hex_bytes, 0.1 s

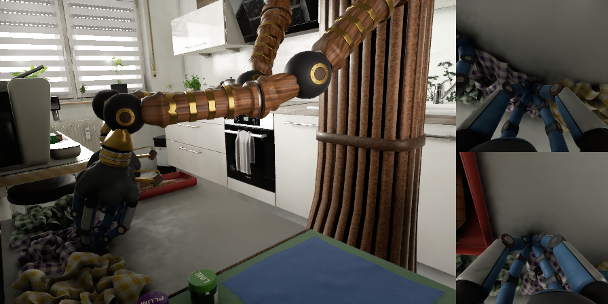R -312 321 770, -6 100 -3, -9 -4 -100, 5, tips 0 -12 179, 12 0 179, 0 13 179, -13 0 179. L -303 314 611, -34 94 -2, 93 34 -12, 5, tips 0 12 179, 13 0 179, 0 -13 179, -13 0 180. Base. Camera 1100, -1 22 98, 100 5 0

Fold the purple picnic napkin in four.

800800800800800800FBC8008008008008008008008008008008008007FE802810800800800FB5800800800800800800800800800800800800800800800
